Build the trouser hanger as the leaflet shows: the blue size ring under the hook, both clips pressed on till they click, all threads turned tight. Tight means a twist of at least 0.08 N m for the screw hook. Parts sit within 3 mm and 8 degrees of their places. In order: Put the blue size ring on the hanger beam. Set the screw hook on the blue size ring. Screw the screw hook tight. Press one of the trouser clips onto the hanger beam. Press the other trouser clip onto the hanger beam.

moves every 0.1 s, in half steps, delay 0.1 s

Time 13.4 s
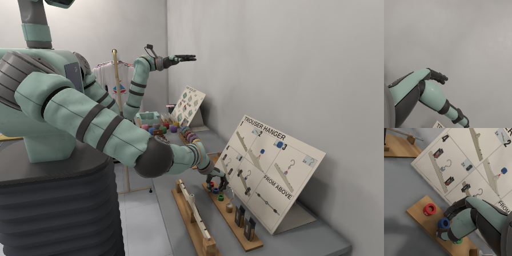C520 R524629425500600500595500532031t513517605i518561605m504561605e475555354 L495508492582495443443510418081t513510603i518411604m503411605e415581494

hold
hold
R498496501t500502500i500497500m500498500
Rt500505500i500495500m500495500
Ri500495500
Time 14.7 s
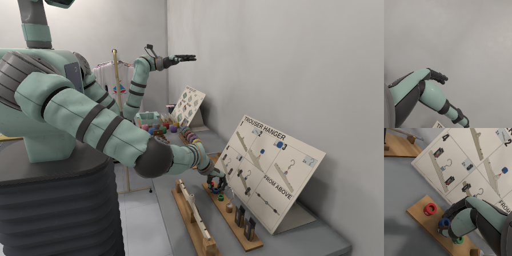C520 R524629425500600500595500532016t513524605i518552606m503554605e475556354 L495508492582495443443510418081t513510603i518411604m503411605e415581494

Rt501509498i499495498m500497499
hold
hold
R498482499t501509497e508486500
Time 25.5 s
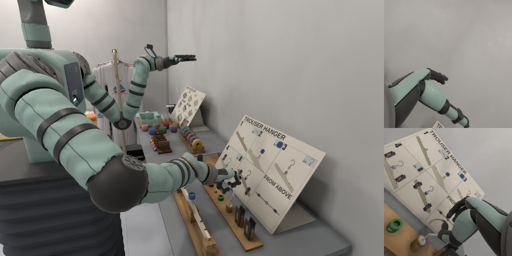C520 R534610398541590513587457526006t515526591i515553592m505537562e467551324 L495508492582495443443510418081t513510603i518411604m503411605e415581494

hold
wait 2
Rt500505500i500495500
hold
Ri500494500
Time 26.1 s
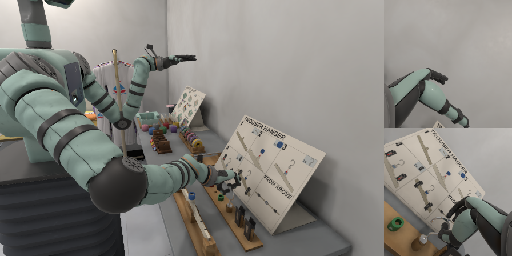C520 R534611398541590513587457526004t515527591i515552592m505537562e466552324 L495508492582495443443510418081t513510603i518411604m503411605e415581494

Rt500503500i501494500
Ri501494499
Rt500503500
Rt500501498i500498498
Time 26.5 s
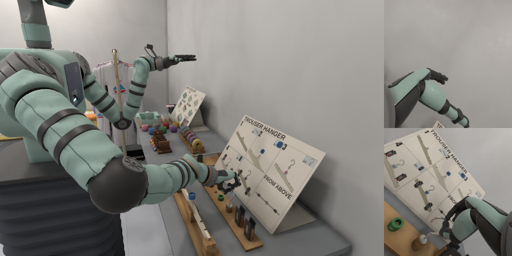C520 R534611398541590513587457526000t515531591i516545593m505537562e466552324 L495508492582495443443510418081t513510603i518411604m503411605e415581494

Rt501503497i501497497m500500497
hold
Rt501504498i501496498
Ri500496499m500500497
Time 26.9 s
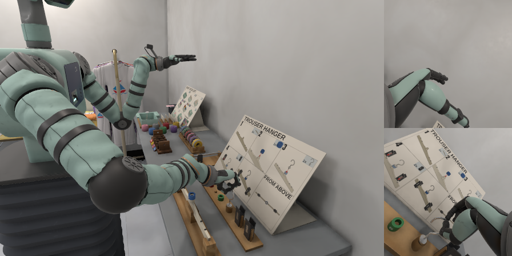C520 R534611398541590513587457526000t515531590i516544591m505537560e466552324 L495508492582495443443510418081t513510603i518411604m503411605e415581494

hold
Rm500500497
R496492501
R496484501
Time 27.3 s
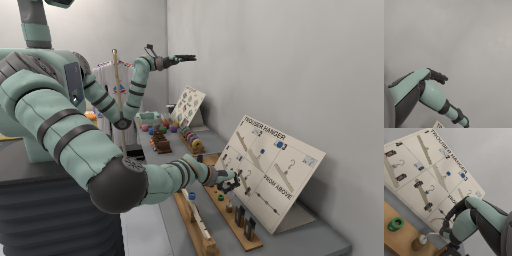C520 R534611398541590513587457526000t515531590i516544592m505537557e466552324 L495508492582495443443510418081t513510603i518411604m503411605e415581494

R498476501m500501498
R496468499e508478491
R480458495
R454448490500504500500
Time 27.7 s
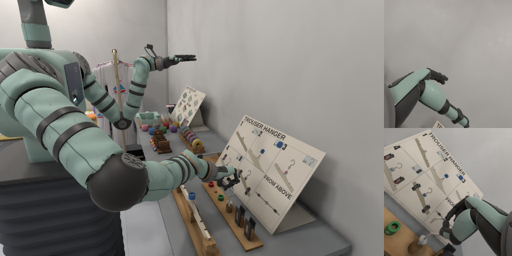C520 R534606398541590513587457526000t515531590i516544592m505538555e467549323 L495508492582495443443510418081t513510603i518411604m503411605e415581494

R436440487500506500500
R427440486500506500500
R427442486500508500500e485482471
R430446487500508500500
